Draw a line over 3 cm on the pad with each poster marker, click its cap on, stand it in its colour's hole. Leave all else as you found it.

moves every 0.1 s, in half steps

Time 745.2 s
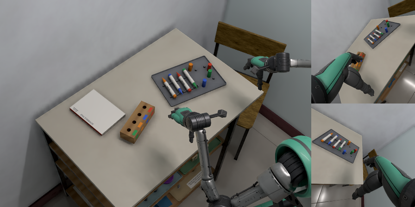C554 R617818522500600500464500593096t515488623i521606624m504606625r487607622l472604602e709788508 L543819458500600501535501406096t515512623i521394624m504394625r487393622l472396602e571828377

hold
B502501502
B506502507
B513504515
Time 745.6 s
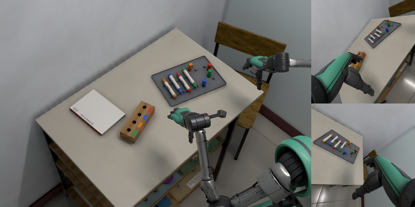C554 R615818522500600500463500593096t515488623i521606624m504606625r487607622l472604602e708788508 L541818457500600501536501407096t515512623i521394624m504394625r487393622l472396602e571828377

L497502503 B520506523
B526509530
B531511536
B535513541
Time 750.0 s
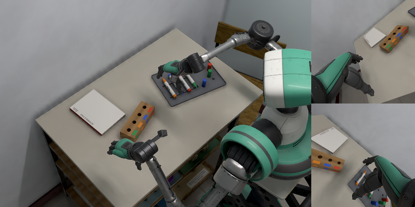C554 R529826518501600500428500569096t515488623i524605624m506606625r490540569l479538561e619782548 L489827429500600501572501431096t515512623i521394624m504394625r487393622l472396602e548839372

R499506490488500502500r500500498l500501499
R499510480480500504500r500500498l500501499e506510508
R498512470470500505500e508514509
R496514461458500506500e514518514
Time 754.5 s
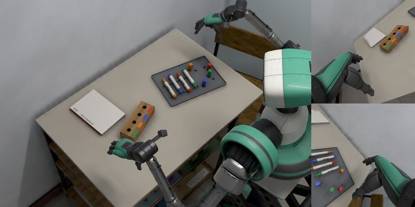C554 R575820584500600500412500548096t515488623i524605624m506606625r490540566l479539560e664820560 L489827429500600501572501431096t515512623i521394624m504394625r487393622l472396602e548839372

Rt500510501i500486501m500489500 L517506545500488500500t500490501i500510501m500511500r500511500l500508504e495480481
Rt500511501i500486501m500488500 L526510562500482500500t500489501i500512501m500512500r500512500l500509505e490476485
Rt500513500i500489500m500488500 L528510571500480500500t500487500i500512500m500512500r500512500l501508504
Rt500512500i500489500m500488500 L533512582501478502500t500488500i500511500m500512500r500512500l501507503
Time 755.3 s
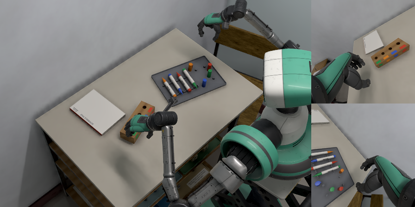C554 R575820584500600500412500548043t515517624i524574626m506577625r490540566l479539560e664820560 L501832461500600501590501457044t515483624i521424626m504423625r488423622l473420609e535826374

Rt500509500i500494500m500490500 L537514597502472499500t500491500i500512500m500512500r500512500l500511500e449510603
Rt500502500i500496500m500495500 L540514600502474499500t500491500i500506500m500510500r500507500l500512500e458522621
Rt500503500m500497500 L541514601502474499500t500491500i500506500m500505500r500505500l500504500e461506619
Rt500501500i500498500 L541516599501474502500t500497500i500504500m500503500r500504500l500504500e466488612
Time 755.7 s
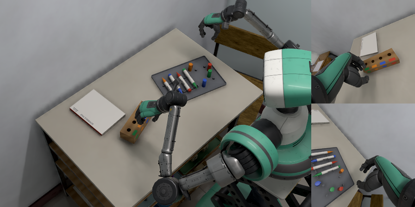C554 R575820584500600500412500548031t515523624i524568626m506569625r490540566l479539560e664820560 L508836481500600501597500475024t515473625i521433626m504434625r488433622l473431609e526827396

Rt500508499i499495499m500495499r500500498l500500498 L541514599501474502500i500501500m500501500r500503500l500502500e469472610
Rt500501500i500500499m500499500r500500499l500500499 L541514599502474499500t500495499i500504499m500503499e471446605
Rt500501500i500501500r500499500 L540516597502474499500t500498500i500501500m500501500e474428603
Rr500500501l500500501 L539516596501474502500t500495499i500503499m500501499e484424602
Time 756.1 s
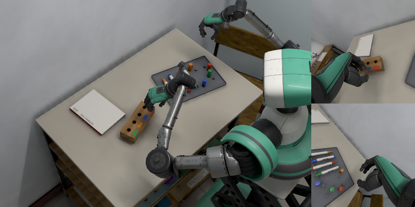C554 R575820584500600500412500548027t515526624i524567625m506567625r490540566l479539559e664820560 L516839501500600502600500494019t515470624i521436625m504436625r488435622l473433609e520818418

L539516596501474502500t500501500i500499500m500499500e499432608
L539514596502474499500e515444611
L539516596502474499500e530458610
L539516596502474499500e543470610
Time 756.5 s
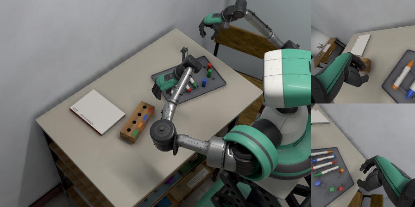C554 R575820584500600500412500548027t515526624i524568626m506568625r490540566l478539560e664820560 L523842520500600502599500513020t515471624i521436625m504436625r488435622l473433609e522806440

L539516596503474500500e555470608
L540516594500472500500e565462605
L537518594501472502500e578456602
L530528585503472500500e586472595
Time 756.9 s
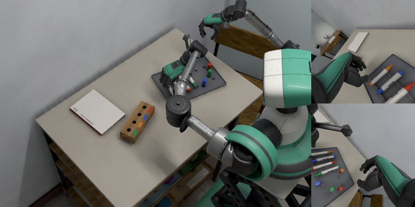C554 R575820584500600500412500548027t515526624i524568626m506568625r490540566l478539560e664820560 L531846540499600502595500532020t515471624i521436625m504435625r488435622l473433609e535799462

L518538571503472500500e587496576
L502548537502476499500
L489548509503482500500
L486532493
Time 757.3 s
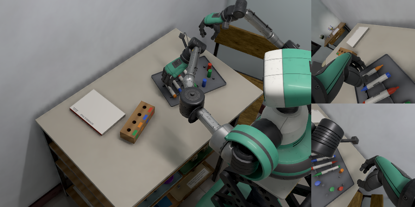C554 R575820584500600500412500548027t515526624i524568626m506568625r490540566l478539560e664820560 L531855547499600502589500546020t515471624i521436625m504435625r488435622l473433609e548800473

hold
L499500498500500500500
hold
hold
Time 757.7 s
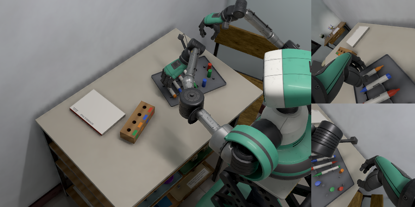C554 R575820584500600500412500548027t515526624i524568626m506568625r490540566l478539560e664820560 L530855546499600503589500546020t515471624i521436625m504435625r488435622l473433609e547801473

hold
L497518497500498500500
L496536495500496500500
L497542497
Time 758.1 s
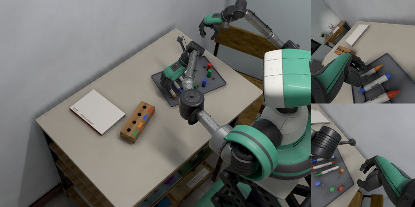C554 R575820584500600500412500548027t515526624i524568626m506568625r490540566l478539560e664820560 L530859546499600503588500548020t515471624i521436625m504435625r488435622l473433609e548803473

L499536498
L500532500
L500530500
L502518499
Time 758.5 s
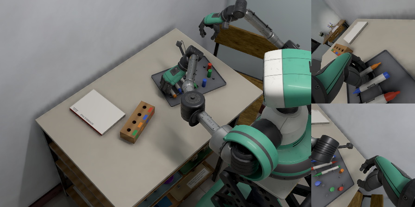C554 R575820584500600500412500548027t515526624i524568626m506568625r490540566l478539560e664820560 L530867546499600502588500548020t515471624i521436625m504435625r488435622l473433609e549806473

hold
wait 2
L500500500
Lt500496500i500504500m500504500r500505500l500505500
hold
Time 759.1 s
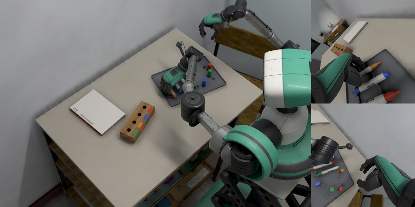C554 R575820584500600500412500548027t515526624i524568626m506568625r490540566l478539560e664820560 L530867546499600502588500548017t515469624i521437625m504437625r488437622l473435609e549807473

Li500504500m500504500r500505500l500505500
Lt500496500i500504500m500504500r500505500l500505500
L500498500t500501500i500505500m500504500r500501500l500505500
Li500499500m500502500l500505500
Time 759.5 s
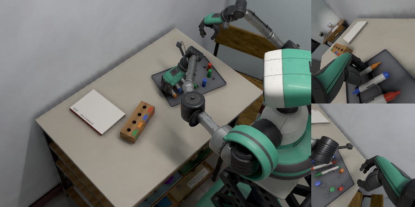C554 R575820584500600500412500548027t515526624i524568626m506568625r490540566l478539560e664820560 L530867546499600502588500548013t515469625i521441626m504441625r487441622l472442609e549807473

Lt501491497i500503498r500502499l500502500
Lt502481494i500506497m500502498r500503499
Lt502476491i499511496m500504497
Lt502479492m500505497r501504499
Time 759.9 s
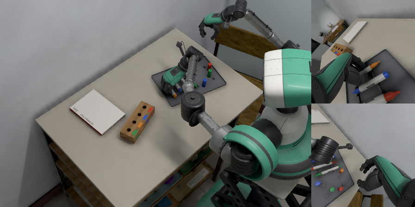C554 R575820584500600500412500548027t515526624i524568626m506568625r490540566l478539560e664820560 L530867546499600502588500548009t515465623i521441625m504441625r487441622l472443609e549807473

Lt502480493i499511496
Lr501505498
hold
hold
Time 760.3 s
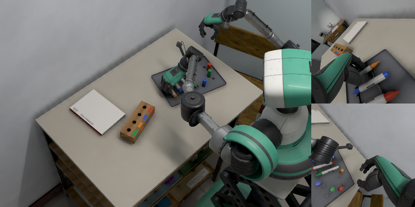C554 R575820584500600500412500548027t515526624i524568626m506568625r490540566l478539560e664820560 L530867546499600502588500548009t515465624i521441625m504441625r488441622l472443609e549807473

hold
hold
L500488500
L500468500
L500444500494504500500
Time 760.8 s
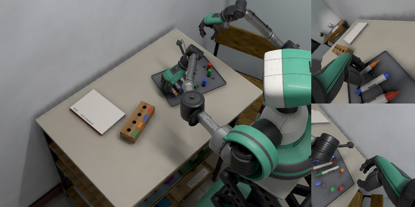C554 R575820584500600500412500548027t515526624i524568626m506568625r490540566l478539560e664820560 L530863546499600502588500548009t516465624i521440625m504441624r488442621l472443609e549805473

L500426500487512500500e501458507
R496506498 L492422496482518500500t500481493i500512496r500502499e500452506
R486522493500502500500 L476432487477524501500
R473544489500504500500 L453454472474526501500
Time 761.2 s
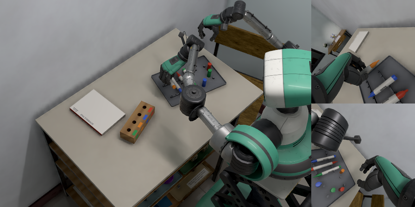C554 R573823584500600500413500549027t515526624i524568626m506568625r490540566l478539560e663821560 L527849544498599489594506535009t516465624i521440625m504441624r488442621l472443609e548797473

R459562485500506500500 L432476460473528499500
R452574483500506500500 L418492452473528499500
R449582480500506500500 L412498448474528501500
R450584482500506500500 L412500446474528501500
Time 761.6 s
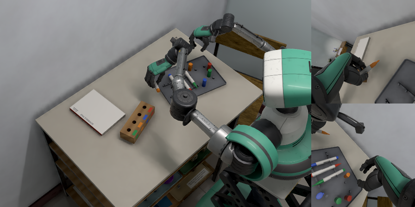C554 R564839580500600500415500552027t515526624i524568626m506568625r490540566l478539560e660827557 L510847534495596472599510514009t516465624i521440625m504441624r488442621l472443609e539795467

R453584482500506500500 L412500446473528499500e457486458
R464574486500506500500 L412500446473528499500e461484457
R475558489501504502500 L412500446474528501500t499481493e463486456
R486536493501504502500 L414500444474528501500e465490456
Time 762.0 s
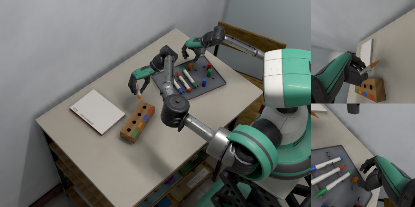C554 R557853577500600500417500555027t515526624i524568626m506568625r490540566l478539560e657832554 L493847522488589457599509492009t516465624i521440625m504441624r488442621l472443609e531792458

R495518497 L414500444474528501500
L414498447474528501500
L412502446474528501500
L415504446474528501500
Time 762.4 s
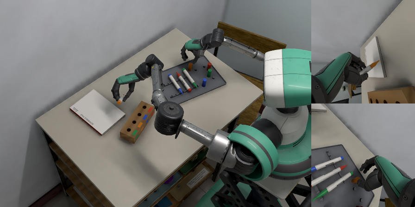C554 R557854577500600500417500556027t515526624i524568626m506568625r490540566l478539560e656833553 L475847510479580445596506472009t516465624i521441625m504441624r488442621l472443609e525791449

L418510446474528501500
L429518453477526501500e481500469
L446528464480520501500e490504479
L468526480487514500500
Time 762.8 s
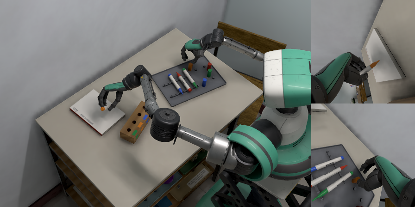C554 R557854577500600500417500556027t515526624i524568626m506568625r490540566l478539560e656834553 L461851501469571437590500456009t516465624i521441625m504441624r488442621l472443609e522792442

L486514493
L497504497
Lt498481493
hold
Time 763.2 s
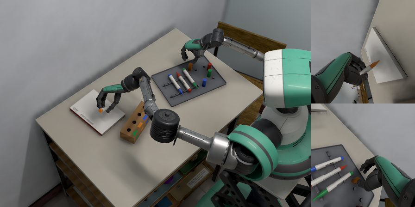C554 R557854577500600500417500556027t515526624i524568626m506568625r490540566l478539560e656833553 L460852500468571437589500454009t516465624i521441625m504441624r488442621l472443609e521792442

hold
hold
R503502500500504500500 L497510503
R506506500500510500500 L494522502
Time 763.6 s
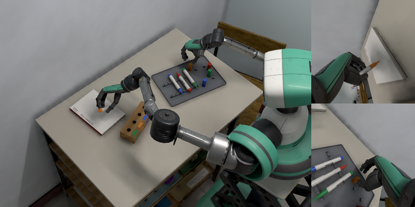C554 R557854577500600500418500557027t515526624i524568626m506568625r490540566l478539560e656833553 L460852500468571437589500455009t515465624i521441625m504441624r488442621l472443609e521793442

R507512502500518500500 L494526500
R510514502500522500500 L493518495
R508516501500518500500 L491510484
R507516502500514500500 L487504472
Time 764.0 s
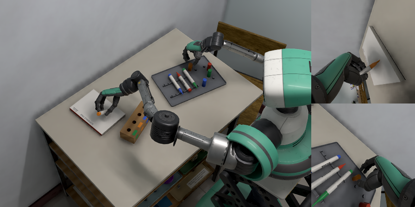C554 R559857578500600500426500567027t515526624i524568626m506568625r490540566l478539560e657835552 L458857499468571437589500455009t515465624i521441625m504441624r488441621l472443609e521795442

R504520502 L483500464
R503522500 L479502463
R500522500 L479502463
R500520500 L481502461
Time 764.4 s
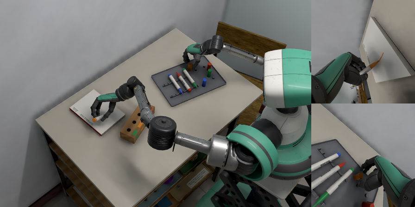C554 R559862578500600500428500569027t515526624i524568626m506568625r490540566l478539560e658837551 L454857491468571437589500455009t515465624i521441625m504441624r487441621l472443609e519794436

R499520498 L484500469e492490475
R499518498 L488496476
R500512500 L493478485
L495464491
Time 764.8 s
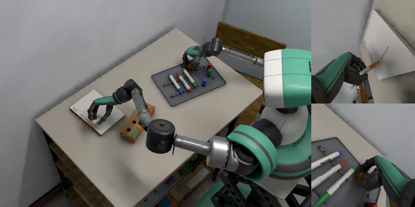C554 R559865578500600500428500569027t515526624i524568626m506568625r490540566l478539560e658838550 L452855487468571437589500455009t515465624i521441625m504441624r488441621l472443609e518793431

L499468496
L502484499
hold
hold
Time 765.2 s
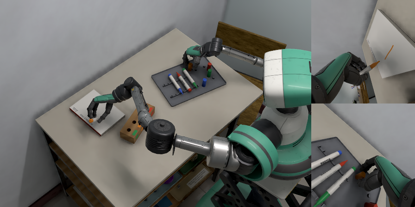C554 R559865578500600500427500569027t515526624i524568626m506568625r490540566l478539560e659838550 L452852487468571437589500455009t515465624i521441625m504441624r488441621l472443609e517791430

hold
Rt500506500i500494500m500494500 L505480503505504493500t501472488i499517493m501507498r500504499
Rt500511500i500489500m500489500 L514462507514506486500t501470486i498518492m501508497
Rt500508499i499496499m500496499r500500499l500500499 L522450513520510478500t502469486i498519492m501509497r501505498l500501500
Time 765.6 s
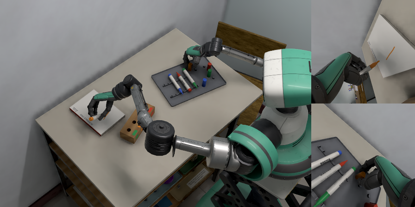C554 R559865578500600500427500569014t515532624i524561626m506561626r490540566l478539560e659838550 L454847488471576442588498452008t515465624i520441625m504441625r487441622l472443609e517789427

Rt500501500i500498500m500499500r499500500l501500500 L528456518522510476500r501506498
Rt500501500i500498500m500499500 L534466529523512475500
Rt501513496i499490498m500492498r500500499l500500499 L538480539523512475500e499490483
Rt503527490i498484495m499486494r501500497l500500497 L540490545523512475500e499496493
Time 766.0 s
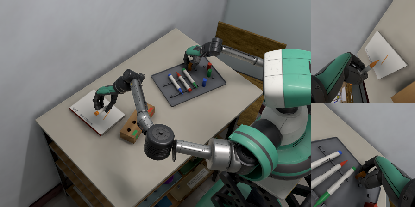C554 R559865578500600500427500569011t515534624i524560626m506558625r490540565l479539559e659838550 L461842495480589458582492444008t516464624i519441625m504442625r488443621l472444609e516786421

R500496500t505534484i497482492m499484492 L540494545523510475500e500496494
R500478500t504529487i497484493m499487493r500500497l501501497 L543496545523510475500
R502458499500500503500t503520492i497487495m500490496r500500497l501501498 L543496545523512475500
R502436499499492508500t503518493m501492496l501501498 L543498545523512475500
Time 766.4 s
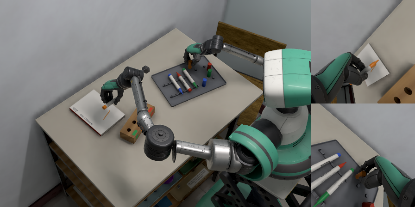C554 R559859578499600500427499569007t514536623i525560626m505557624r490540561l479540555e658837551 L470841505493596474575488435008t516464624i519441625m504442625r488443621l472444609e516786421

R503430500500484516500r500500497l500500498 L541496546525512474500
R500428497500478521500t503517494i497488496m501493497l500500498 L543498548525512474500
R498432494501474526500r500501497l500500498 L543498548523512475500t500469485i501520491r500503499
R487438488499472527500t503515495m500493497l500501498 L541498546523510475500
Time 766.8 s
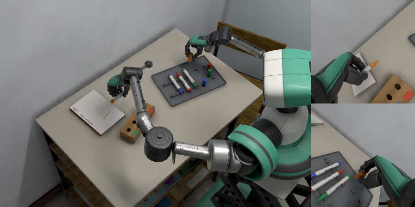C554 R558847577486599499419489558008t515535624i525560626m506557625r490540559l479540553e662835553 L478841514507599489569487428008t515464624i520441625m505442625r487443621l472444609e516789421

R476444484499472527500r500501498 L541498546523510475500
R466446479499472527500t502514495i497489496m500494497l500501499 L541498546525512474500
R461448475500472528500r499501499l500501499 L541498546525512474500i497519492r501506498e501516510
R460450474500472528500i497490496 L541500546523510475500e502516512
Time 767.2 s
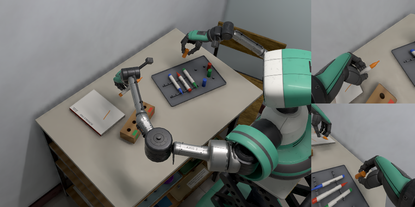C554 R551836573469595494413474542009t515535624i525560626m506557625r490541557l478541552e662835553 L487840525524597505561489421008t515465624i522442625m505442625r487441622l472444609e516793423

R460452474500474528500t502516495i497489496r499501499 L543500548523510475500
R461452475499474527500r500501499 L543500548523512475500
R460454474499472527500t503517494 L541500549526512475500
R460452474500472528500r500501499 L541500549526512475500
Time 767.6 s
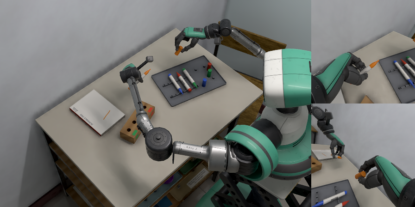C554 R541825567452586485413455522009t515535624i525560625m506557625r490542556l478542551e657835552 L497840536543588519551494414008t515465624i521441625m505442625r487442622l472444609e517798426

R458452475499472530500 L541500546523510475500
R459456477498472528500 L540500545522510476500
R461464478499474527500 L538500542520510478500
R463486481501476526500t503518494i497487496m499493497 L532500538519510482500
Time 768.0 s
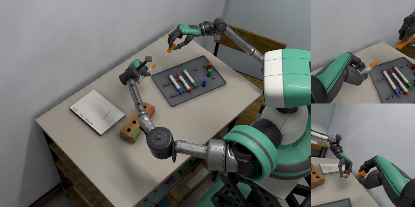C554 R532817561440576474421440507009t515535624i525560626m506557625r490543556l478542551e650836550 L505840546558577528544499410008t515465624i521441625m505442625r487442622l472444609e519806432

R467508483500480521500t503517494i497488496 L529500531516508484500
R481514490500488513500t503519493i496487495m500492496 L518500519509504489500
Rt503521492i496486494m500492496
Rt502515495i497489496m500495498
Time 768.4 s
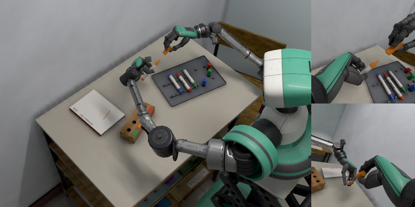C554 R529818560437571469425434501009t515535624i524560626m506557625r490543556l478542551e645838547 L508840549563571531542502409008t515465624i521441625m505442625r487442622l472444609e521809435

Rm500495498
R500500500
R496508501498500501500
R493522501497498503500
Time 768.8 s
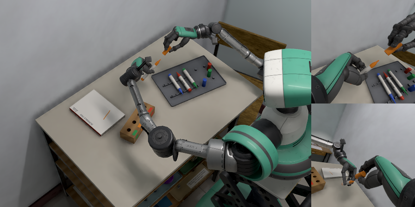C554 R528819560436570469426433501009t515535624i524560626m506557625r490543556l478542551e645838547 L508840549563572531542502409008t515465624i521441625m505442625r487442622l472444609e521809435

R491534502494496502500
R488538502493496504500
R485536497
R481530493
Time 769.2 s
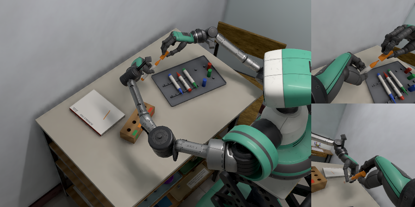C554 R526827559436568464427432502009t515535624i524560626m506557625r490543556l478542551e644840544 L508840549563572531542502409008t515465624i521441625m505442625r487442622l472444609e521809435

R481522490
R481520490
R481520490
R481522487
